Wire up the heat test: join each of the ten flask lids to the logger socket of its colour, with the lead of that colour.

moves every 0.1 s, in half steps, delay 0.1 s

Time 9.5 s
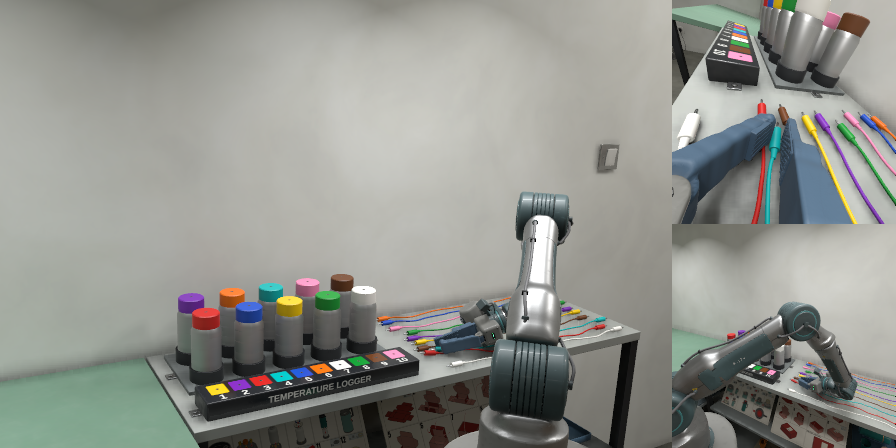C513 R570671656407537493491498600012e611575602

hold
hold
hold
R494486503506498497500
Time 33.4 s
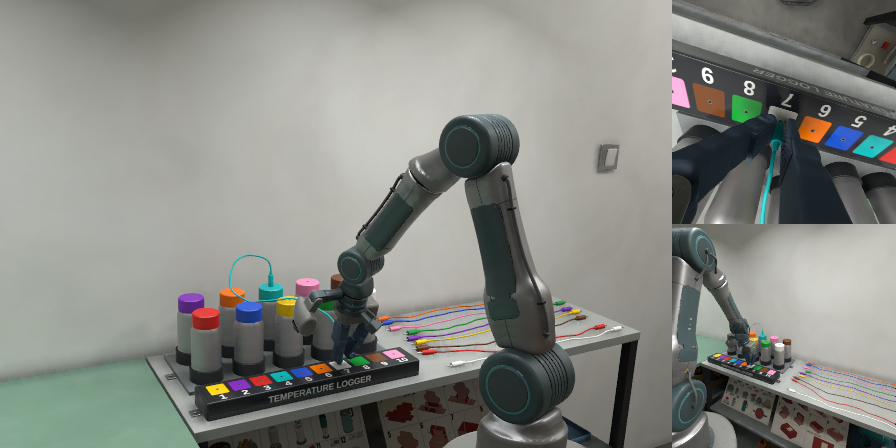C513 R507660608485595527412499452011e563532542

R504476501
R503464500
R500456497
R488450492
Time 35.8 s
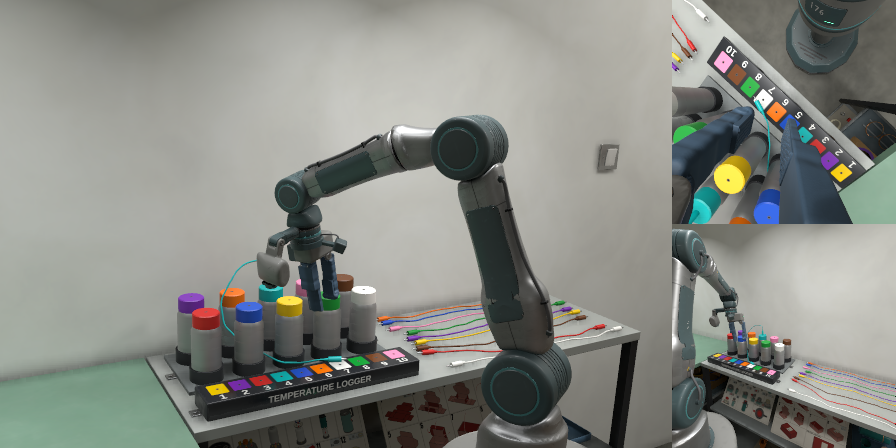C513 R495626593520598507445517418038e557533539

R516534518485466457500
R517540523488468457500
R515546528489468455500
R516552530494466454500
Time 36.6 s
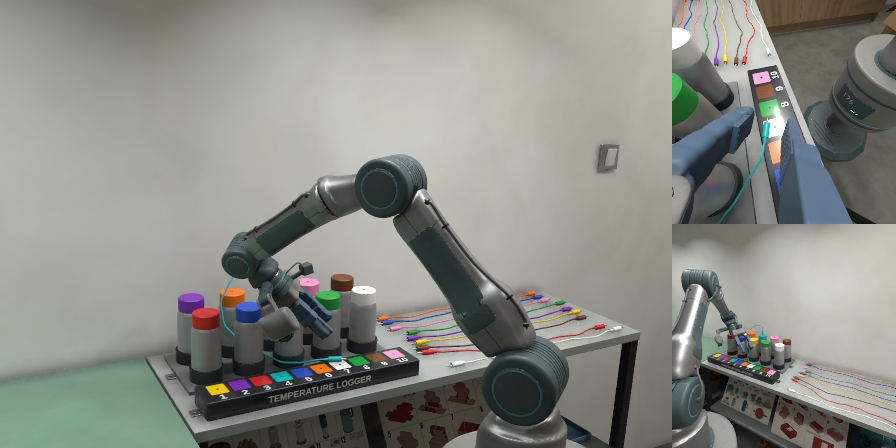C513 R501645604572568515503519402038e526553553

R514540518501486482500
R510520507500494492500
R506506503
hold
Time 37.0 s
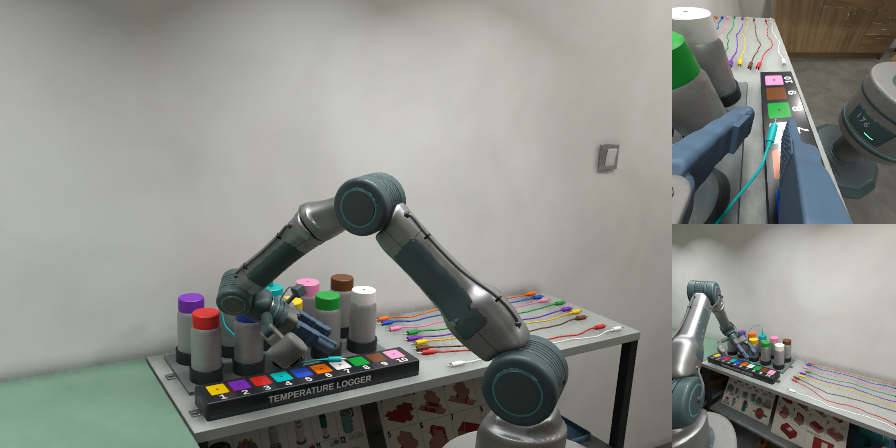C513 R503654607580556524517517403038e519561555

R503498500501500501500
hold
hold
hold
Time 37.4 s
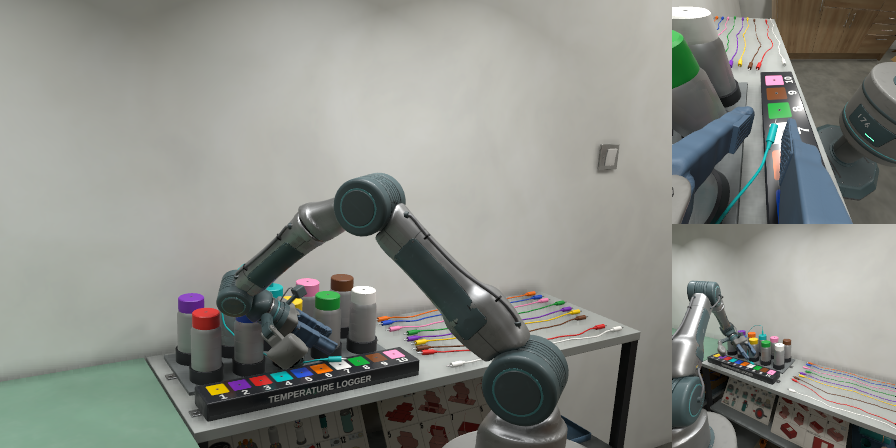C513 R504654608580556524517518403038e519561555

hold
hold
R504498501
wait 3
R507504501507500501490
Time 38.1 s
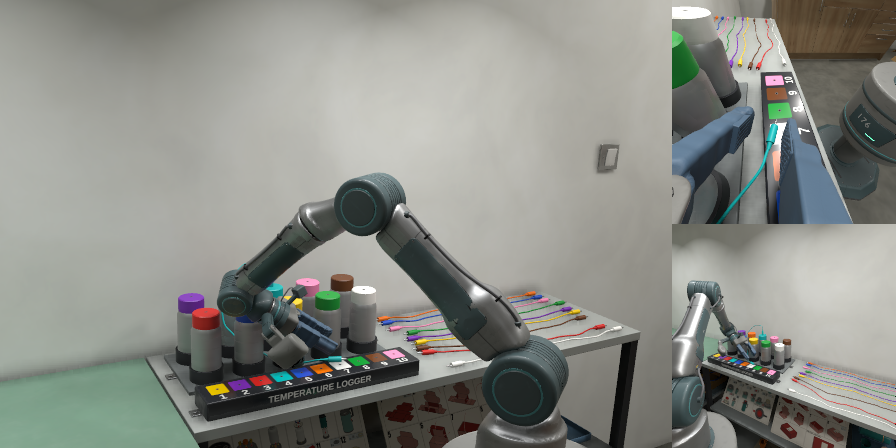C513 R504654608579556524517518403038e519561556

R509514502514500502500
R513522504520500502500
R512524505521502500500
R513522506517502502500
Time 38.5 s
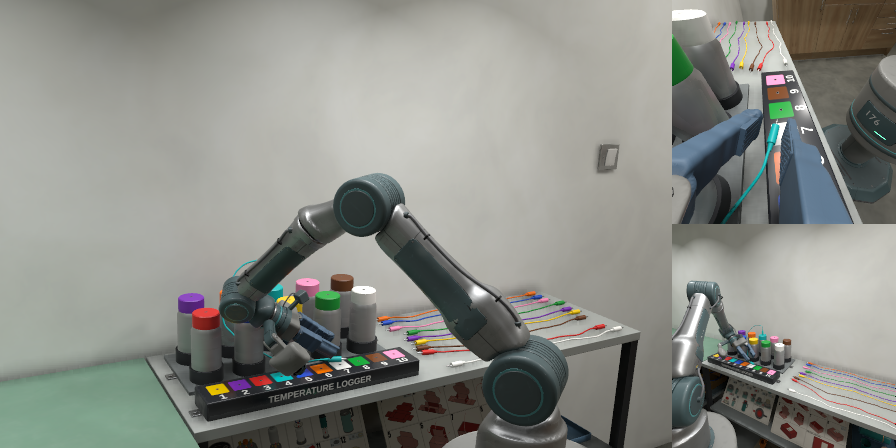C513 R505657608579554528516526405028e518561555

R510520507510500501500
R512516508
R510514509
R510514509500500500472
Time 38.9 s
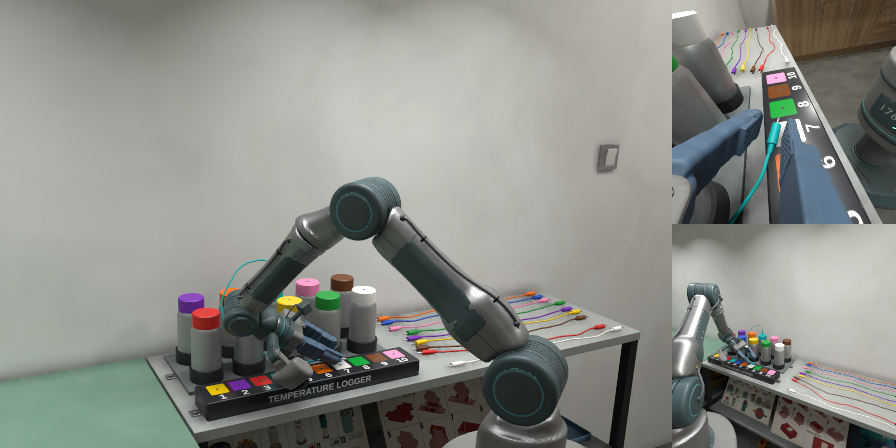C513 R507661609579551533516534407028e517563555

hold
hold
hold
hold
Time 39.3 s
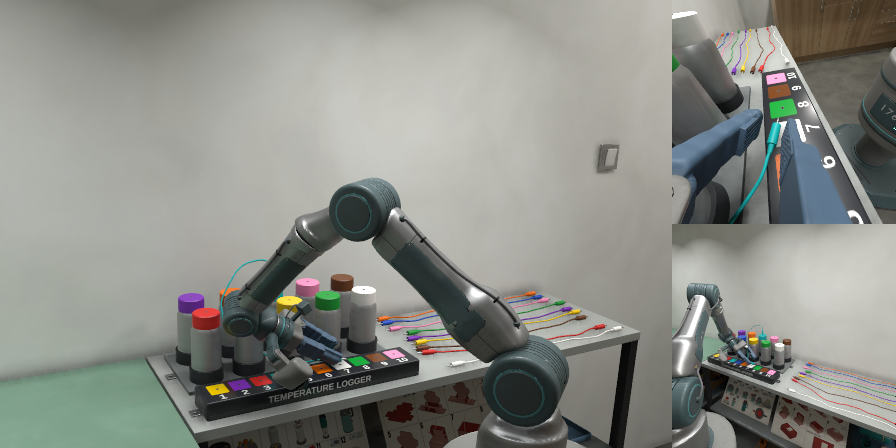C513 R507661609580551532516534407028e516563556

hold
hold
hold
hold
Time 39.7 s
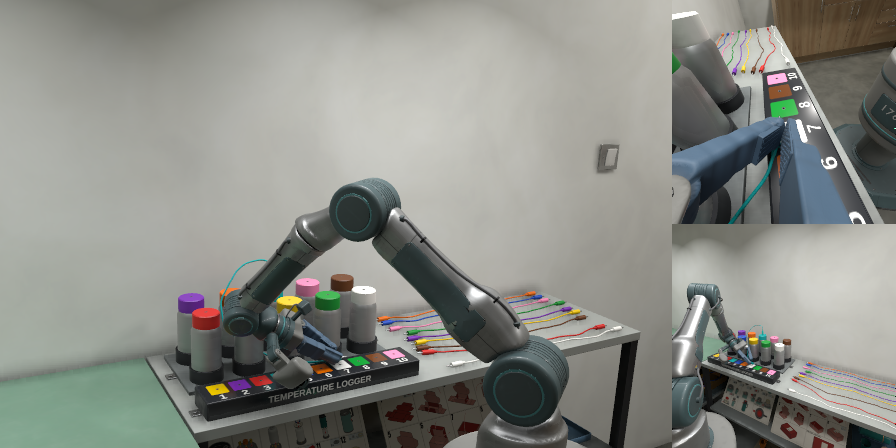C513 R507660610579551532516534407000e517563556

hold
hold
hold
R507500504
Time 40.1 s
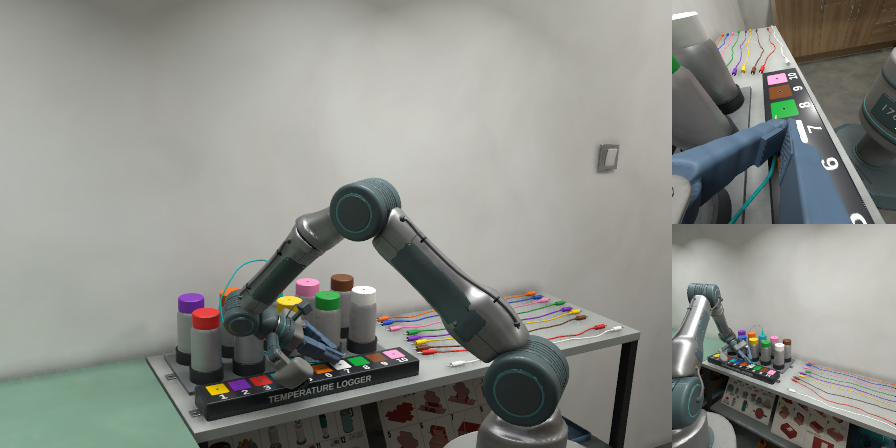C513 R507661610580551533516534407000e517563556

R507486504499500501534
R506478503494496500500
R503478497489494498500
R498486493484490494500
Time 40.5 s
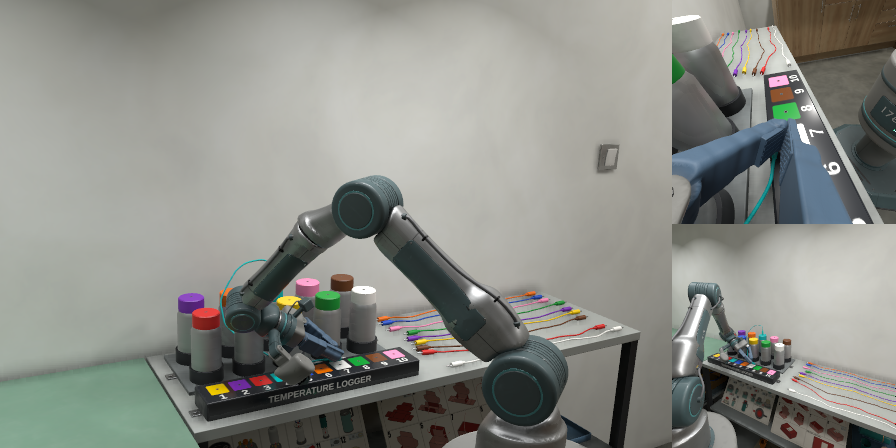C513 R508659611579552532516533407000e518562556

R496490496481486491500
R496492496481486488500
R497492497482486487500
R498494496484488488500
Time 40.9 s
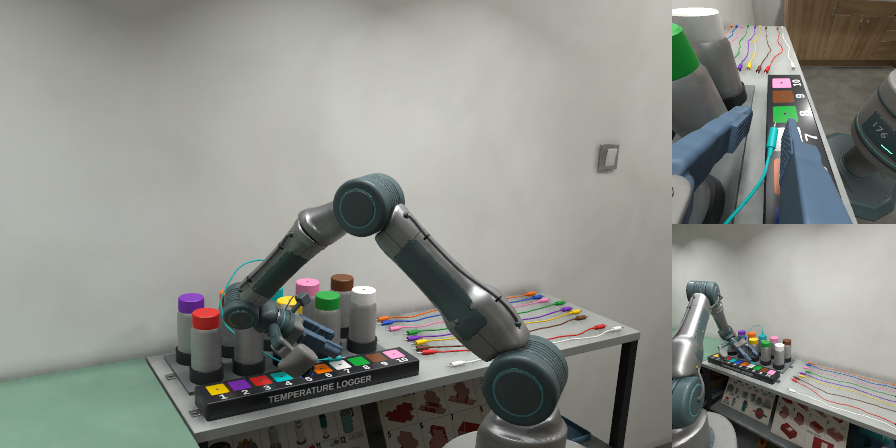C513 R506657610579551533526520406040e518561555

R497494494485488487500
R496494496487488485500
R496494496489488482500
R496494496491488483500
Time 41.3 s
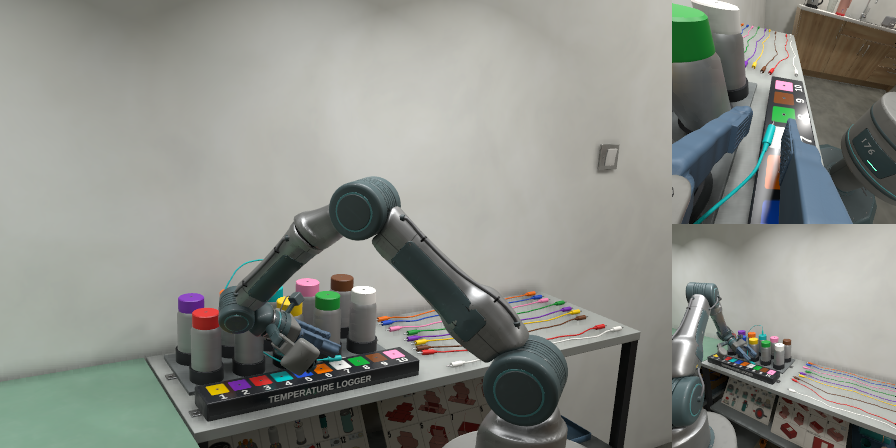C513 R505656609581547535536506407040e516563554

R496494496494488483500
R497494497495490487500
R498494496498494490500
R500496497500498494500
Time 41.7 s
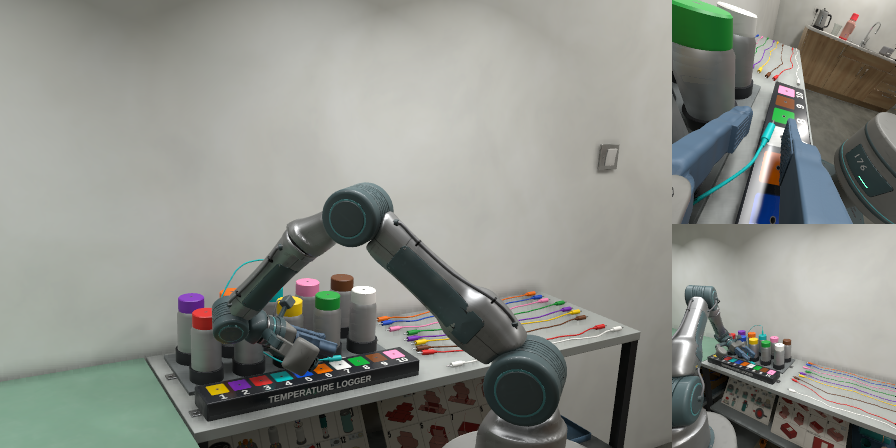C513 R504655608583539539544496410040e513565553

R501498499
hold
hold
R509508511500494500487
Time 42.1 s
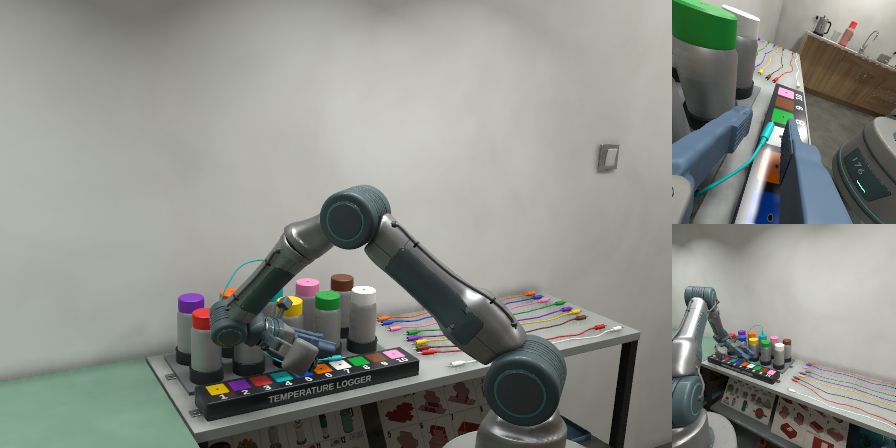C513 R504655608584537540545495411040e512566553

R515518522500488500500
R518520522499488501500
R515518513499492501500
R513516506
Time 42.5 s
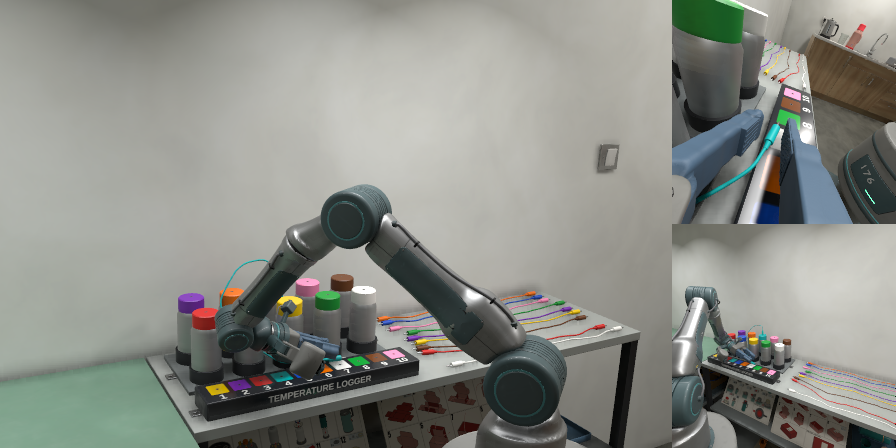C513 R506658611581537545550495413027e513566553

R513514504
R510506504
hold
R504500501500500500473
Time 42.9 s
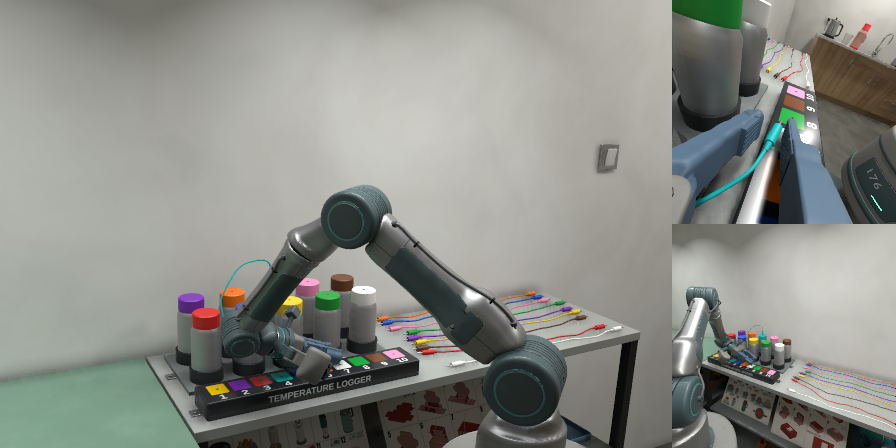C513 R507661612581538546551495414027e513566554

hold
hold
hold
hold
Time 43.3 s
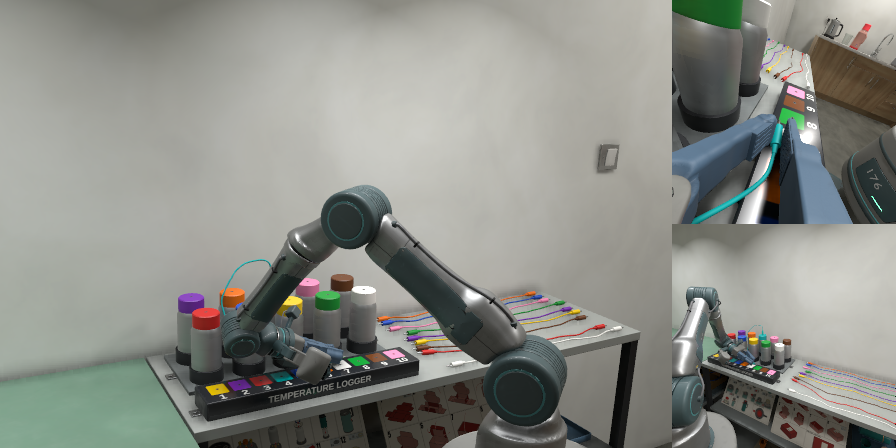C513 R507661612581537546551495414011e513567554

hold
R504496501
R504490501
R504478501
R501468499
R500456494497506506500
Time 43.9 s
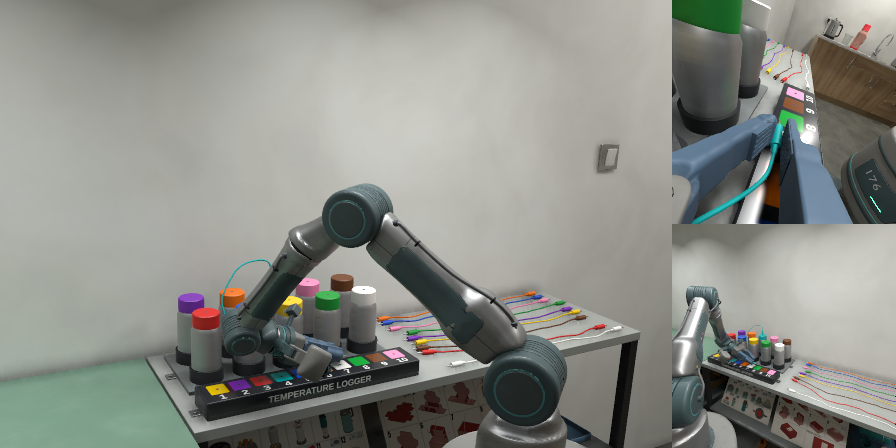C513 R508659612581537546551494414011e514565554

R495446490493514510500
R491434483487526520500
R486430477484536529500
R485430472485542535500
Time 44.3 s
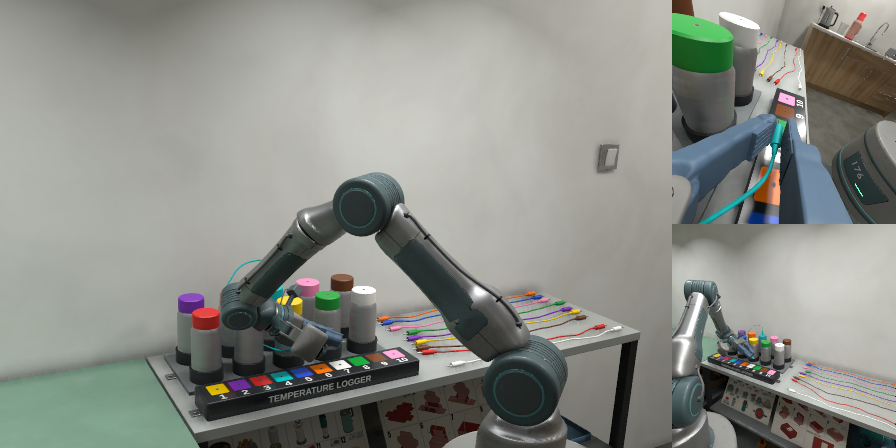C513 R506649610581546536543494410011e519559553

R483436471486544536500
R482444470488544537500
R482448470490544537500
R482452470495544538500
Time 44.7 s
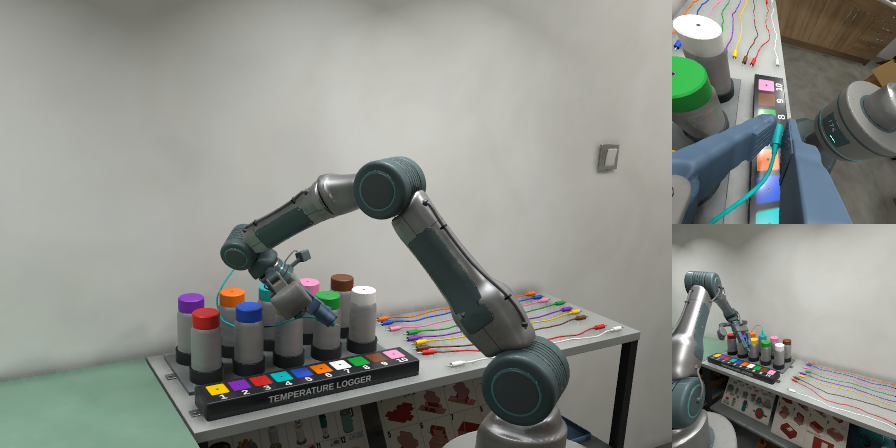C513 R502636605573568507516492402011e528552555

R479456470499544540500
R476462470502544540500
R475468471503544538500
R472474472507544536500
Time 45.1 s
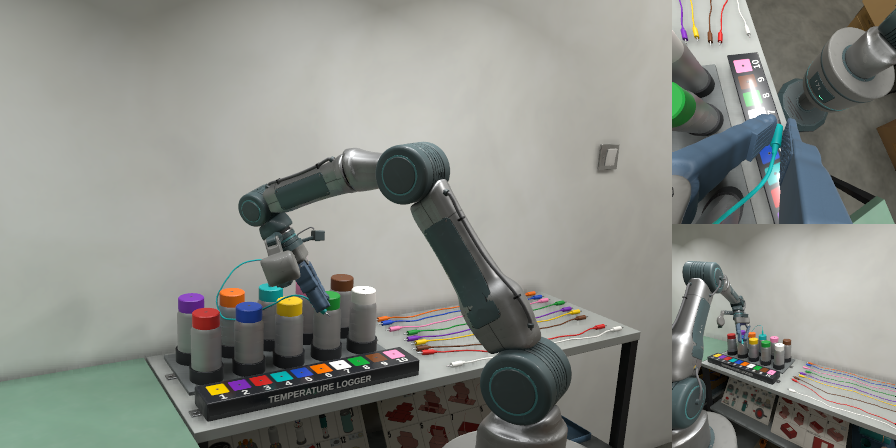C513 R498627598550585486487491401011e539545554

R470478473510546536500
R468486473516546536500
R466496475517546535500
R465506476520546532500
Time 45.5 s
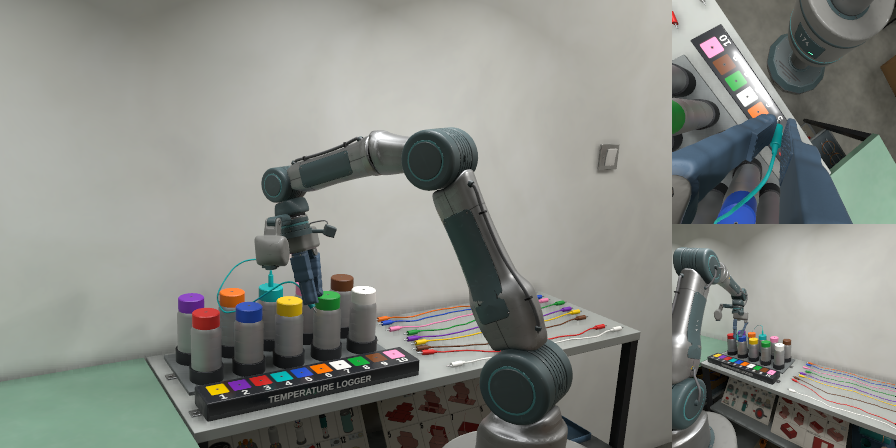C513 R491623593521596481458491410011e550537548

R464516480523546532500
R464528483527544530500
R465542487530542527500
R467560494534542525500
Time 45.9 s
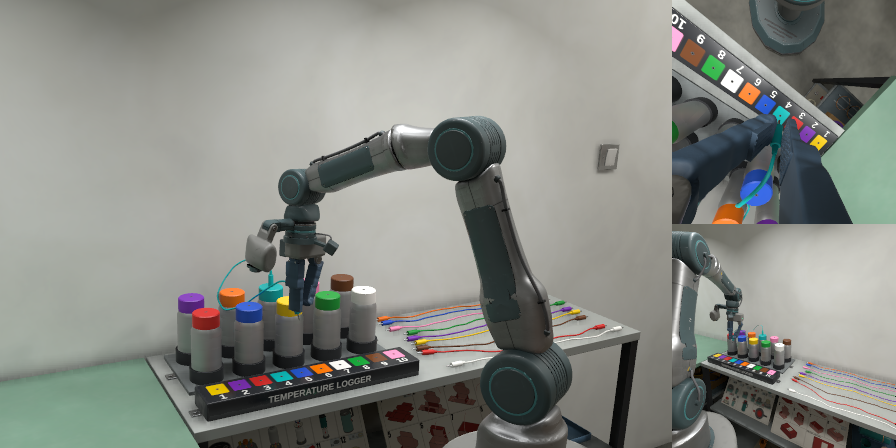C513 R483626589495600494432492427011e559532539

R472574501538540524500
R480586507536532520500
R486590506531522517500
R493580505520512510500
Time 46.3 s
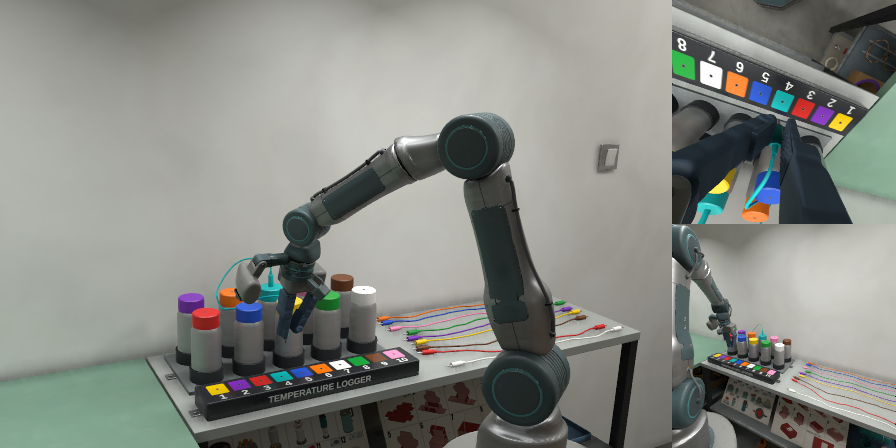C513 R477641589481596522415496447011e560531534

R497558500
R503532500504500501500
hold
hold
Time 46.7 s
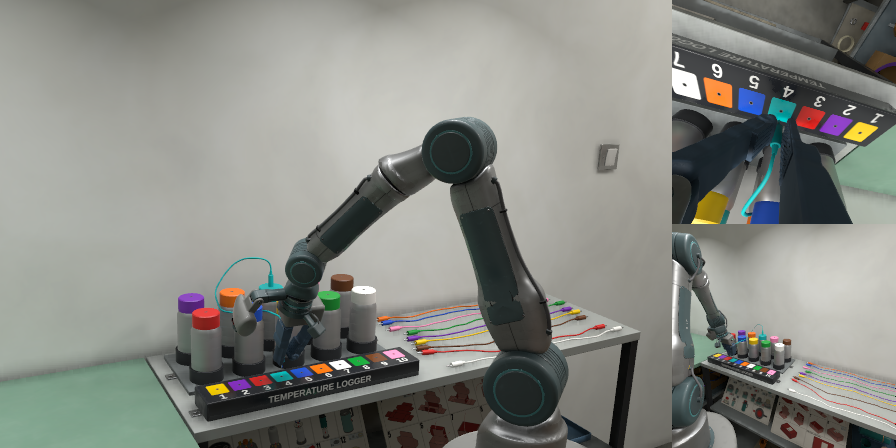C513 R476654590478592531413496452011e554533536

hold
R500508500
R499518499
R499520499
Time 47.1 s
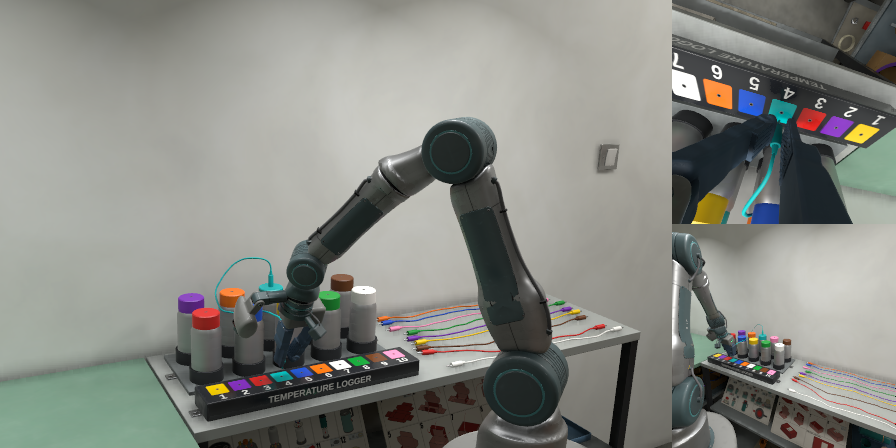C513 R476655590478592532413496451011e554533536

R501514499
R503510500
R503510500
R503510500
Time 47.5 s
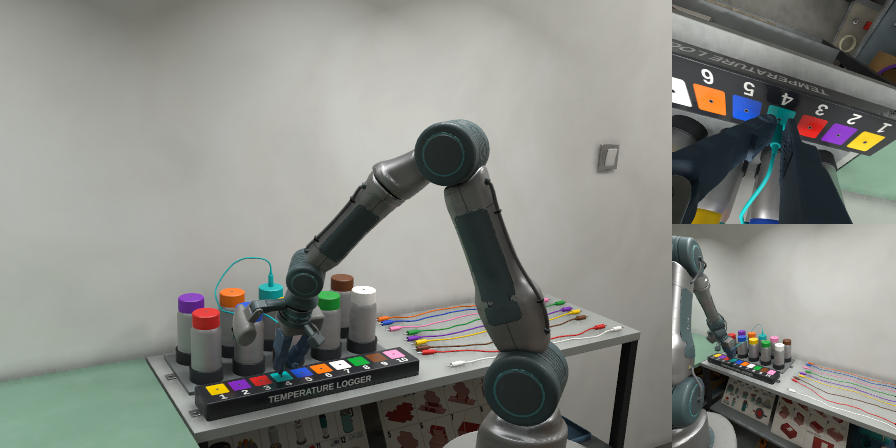C513 R475659589478592532413496451011e551534537

R501508499
R501506499
hold
hold
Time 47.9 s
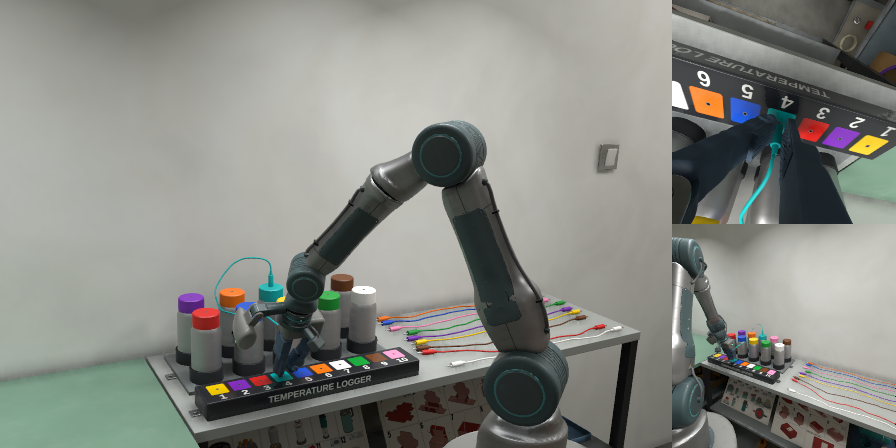C513 R475660589478592532413496451011e550535538

hold
R504502498496500499500
R504502496493500496500
R504506496490500493500
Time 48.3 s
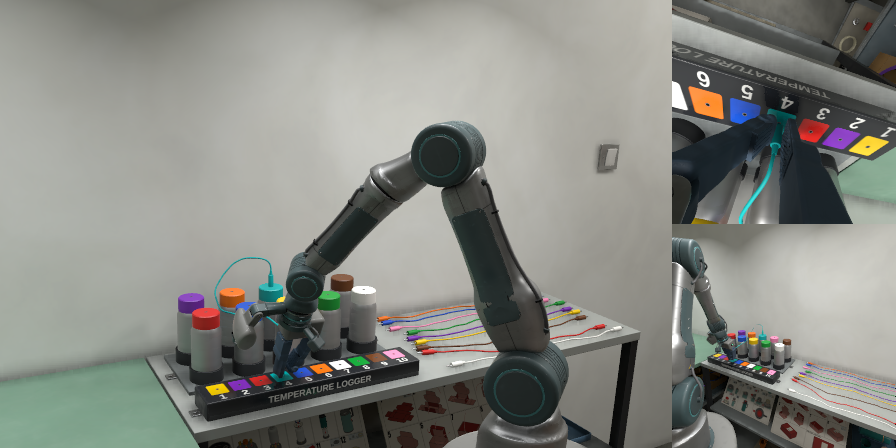C513 R475661589479593531413496451011e550535538

R504512496490500493500
R504516496
R504520496
R503526497
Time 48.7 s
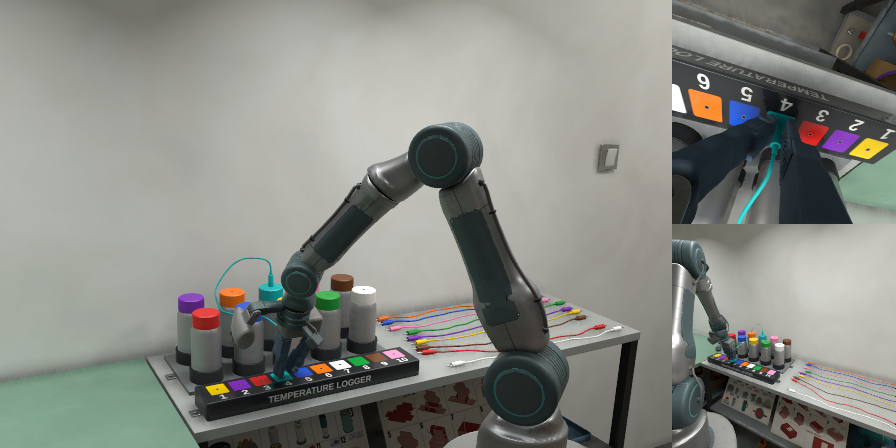C513 R476661589481595527413497452011e549535539

R504524498497500500500
R503524497
hold
hold
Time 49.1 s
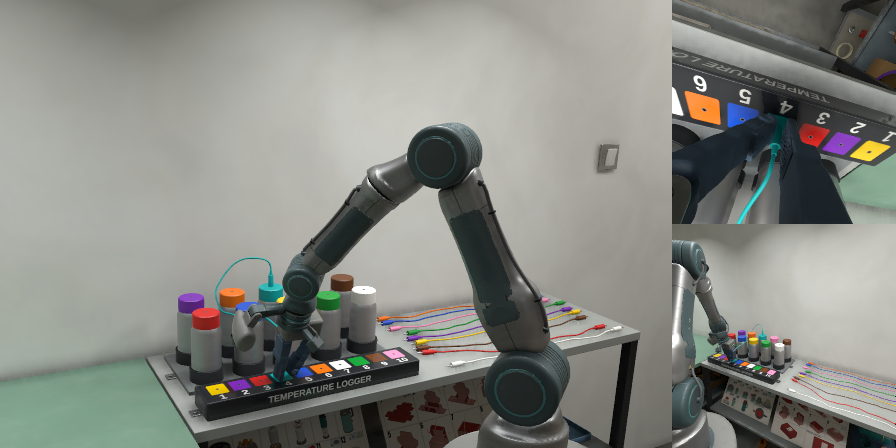C513 R476663589481594527413496452011e548536539

hold
R504510498
R503504500
R503498500
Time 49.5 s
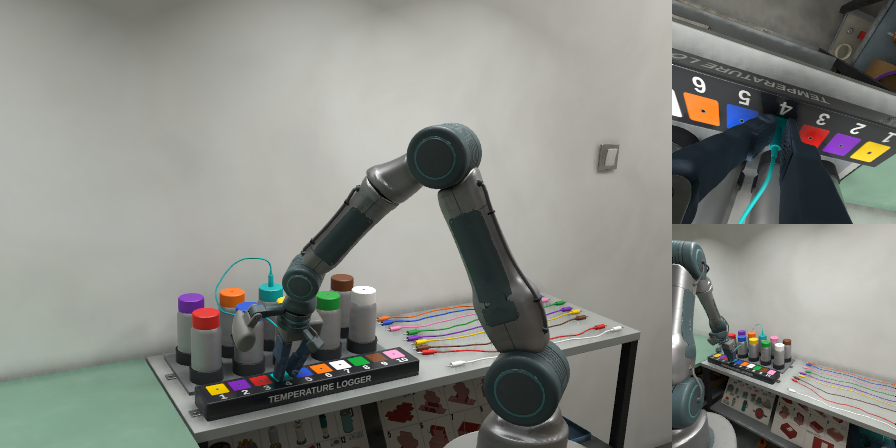C513 R476663589481595526413496452011e548536539

R503494500
hold
hold
R503494500500500500511
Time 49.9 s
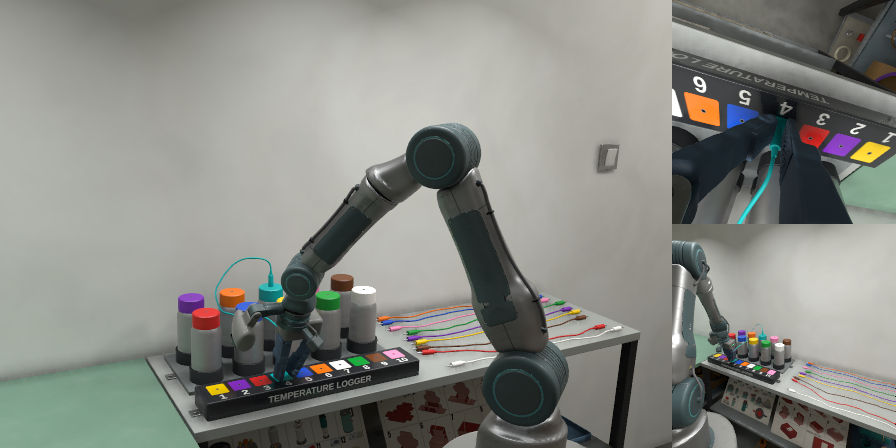C513 R476663589482595525413496452011e548536539

hold
hold
hold
R501498499
R501498496
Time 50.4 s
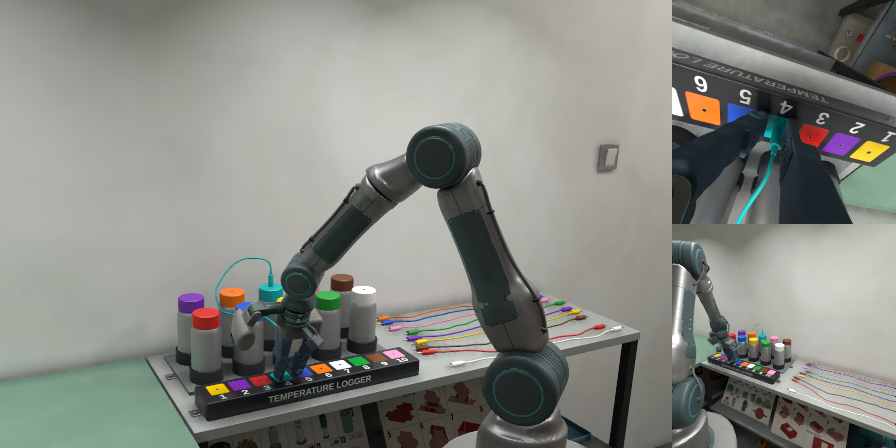C513 R476662589482595525413496452022e548536539

R505486491
R513464482497502500500
R522432482491510498500
R528404490484520494500
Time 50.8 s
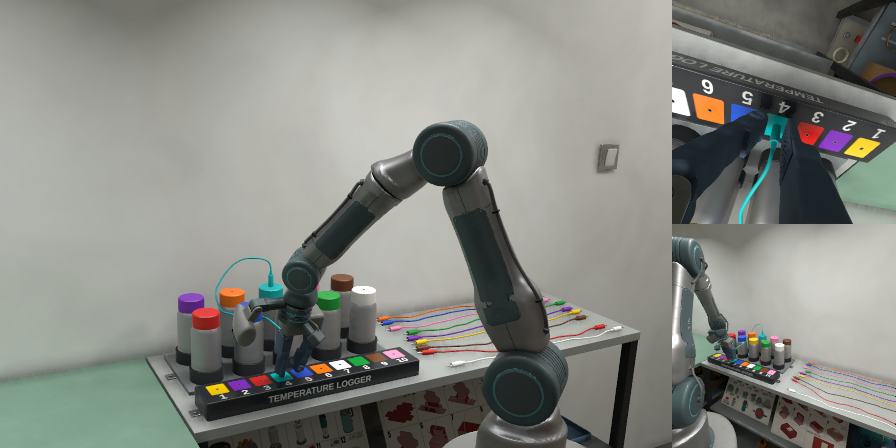C513 R477658586482595524412496453022e551534538

R534388510476530491514
R542388531467538492500
R555402547463544493500
R565420556459546495500
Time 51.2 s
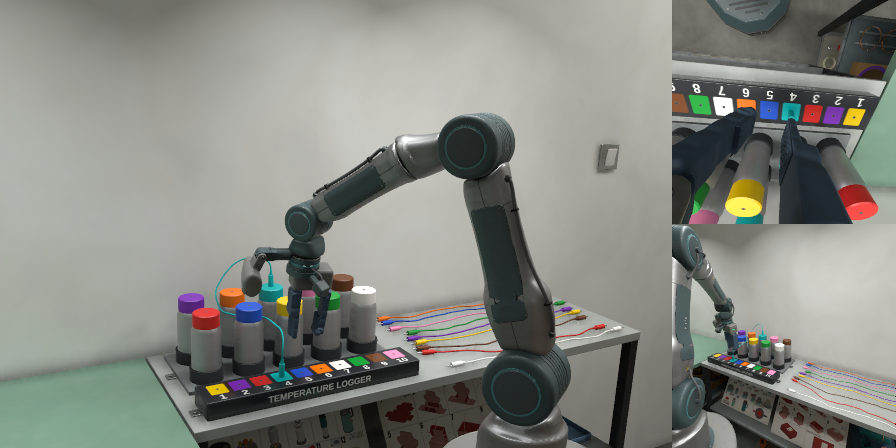C513 R485636590491599510404493475036e561531535

R576442562459546498500
R587462565459546500500
R597480569459546503500
R602492569461544507500
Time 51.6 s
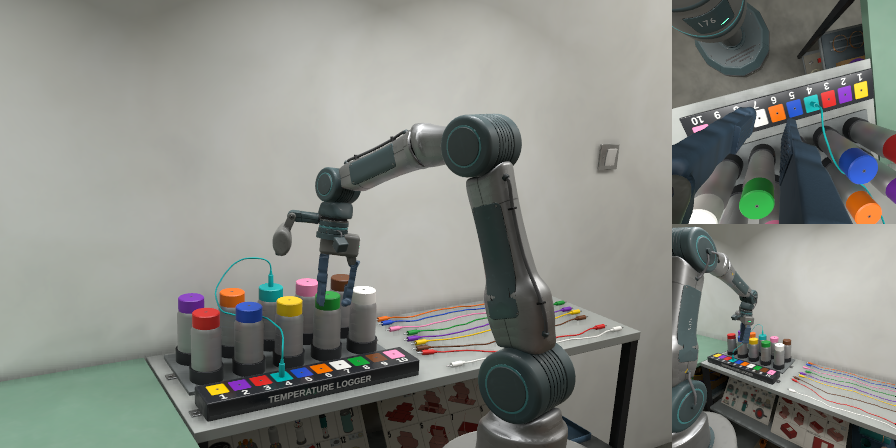C513 R501625602490598483401491509036e564531543

R607504570462544509500
R609510570462544512500
R608520571462546514500
R608528571465546517500
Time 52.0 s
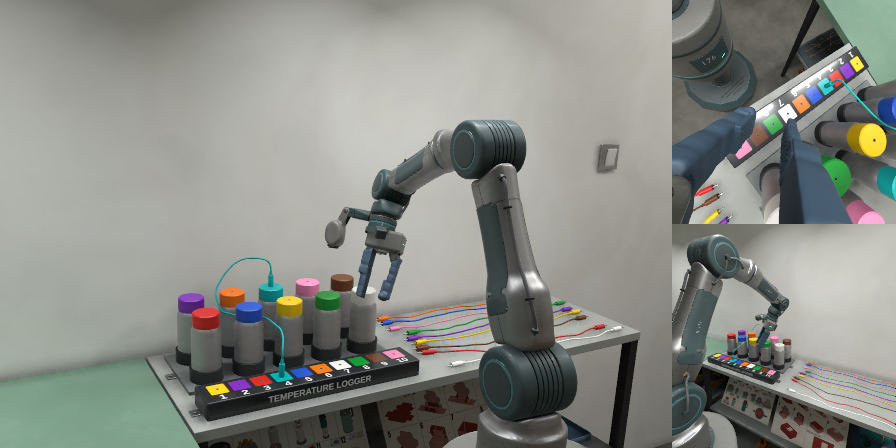C513 R523627617473589462410491543036e570535557

R607534570468544520500
R602540569470544524500
R597546569470544527500
R592554568472546528500
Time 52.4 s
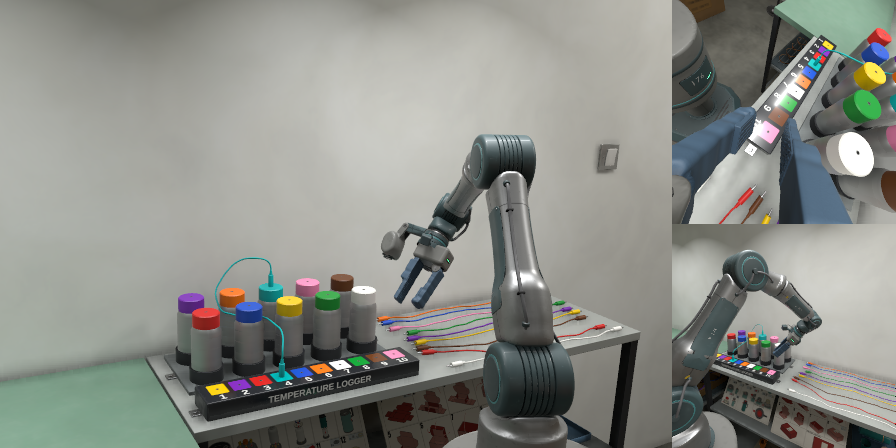C513 R545635633446572456431491572036e581543574

R585562567476546529500
R578570566479546532500
R562578559483542531500
R543584548487536526500
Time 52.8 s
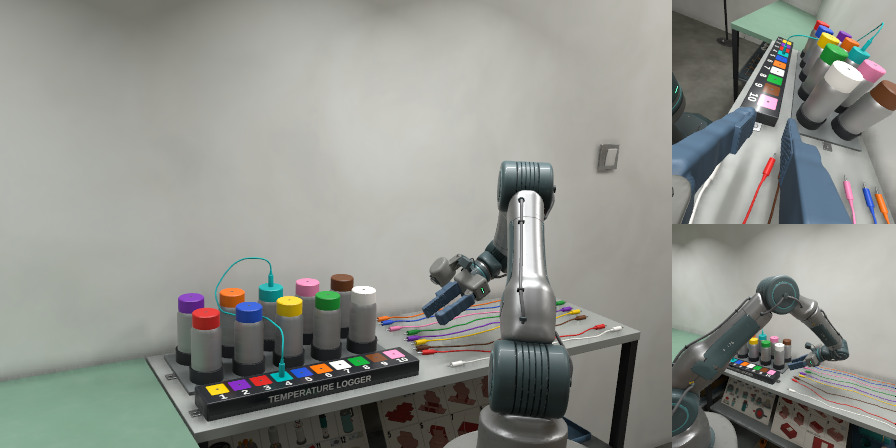C513 R562648647419549468459493591036e598557591

R520576532491524519500
R504562517496514510500
R495540506500506503500
R496516499
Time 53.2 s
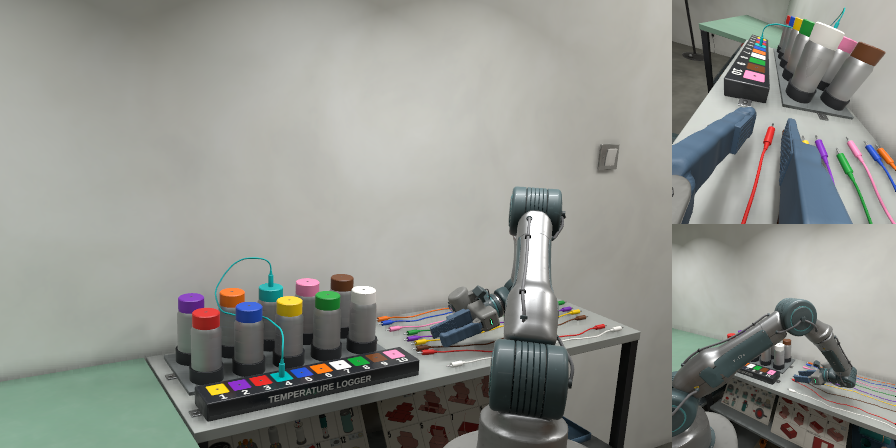C513 R566663653410537478475495597036e607572602

hold
R500498497
R500498497500500500500
R494504492500502500485
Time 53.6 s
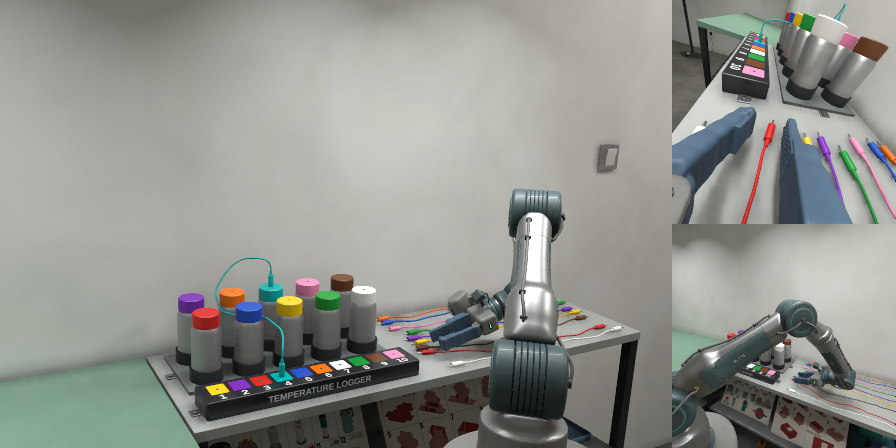C513 R566665653410537479475495597036e608573602

R486514482500504500500
R481520480
R481520485500502500500
R485518492
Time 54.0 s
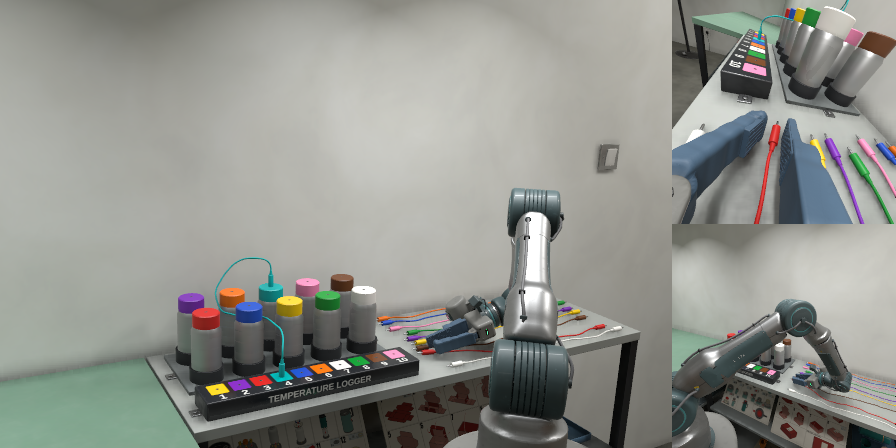C513 R563668651409537481477495597021e607573602

R487514494
R490510496
hold
R496504499500500500479
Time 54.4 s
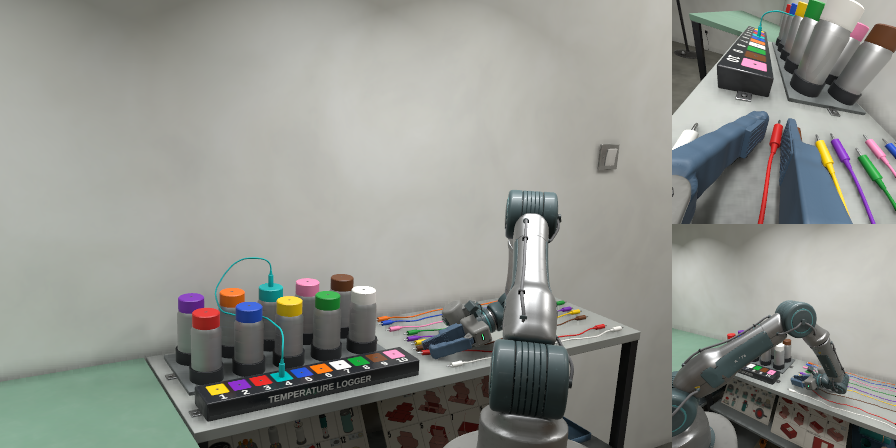C513 R561671650409537481477495597021e606574603

hold
hold
hold
hold
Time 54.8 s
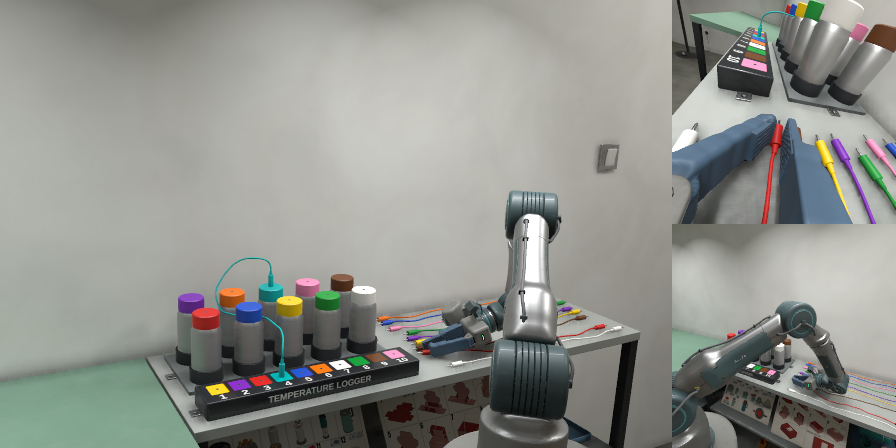C513 R561671650409537480477495597011e606574604

hold
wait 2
R490478493503496494500
R484452485504492490500
R472422472509480481500
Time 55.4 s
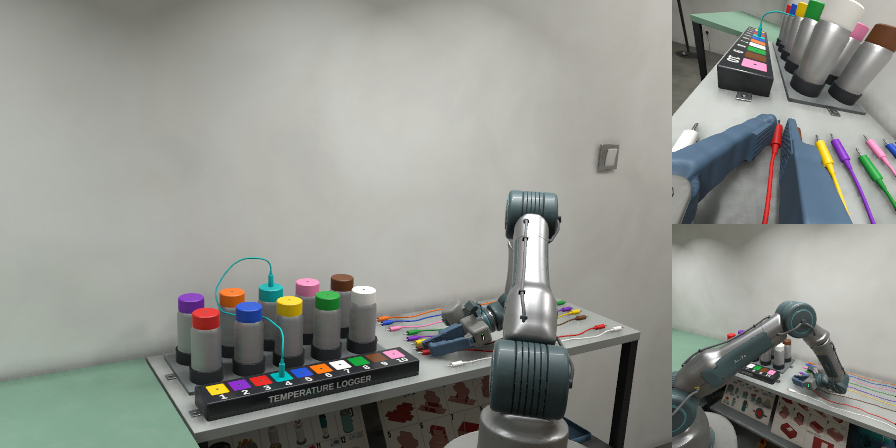C513 R561670650410538480476495597011e605573603

R464408456514470472500
R454406447520460467500
R449412443521456465500
R446420443524456465500
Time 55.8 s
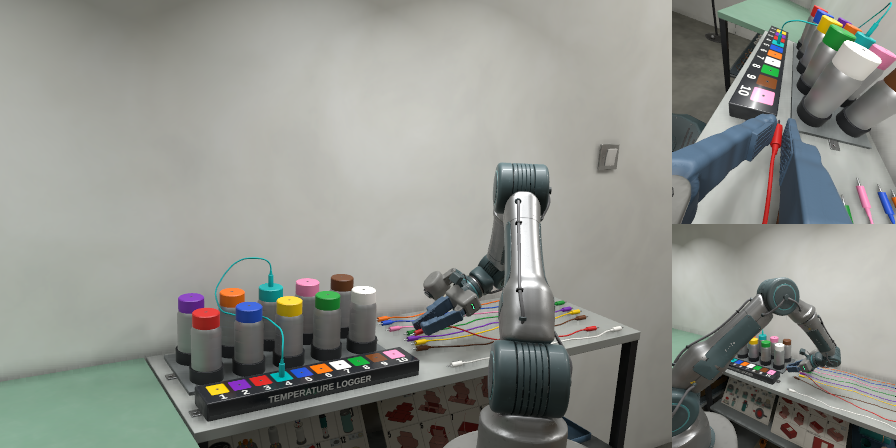C513 R553653642423555468457492590011e594556591

R446424440527458468500
R445428439530458470500
R446434440531456472500
R443438440534456474500
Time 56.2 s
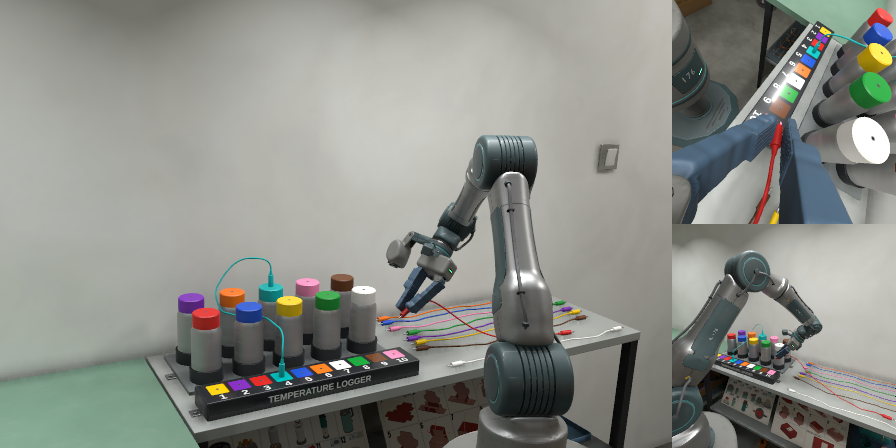C513 R542638631451578462430490571011e581541573

R442442439536458476500
R439448439537458480500
R438458441537458483500
R435472444536456487500
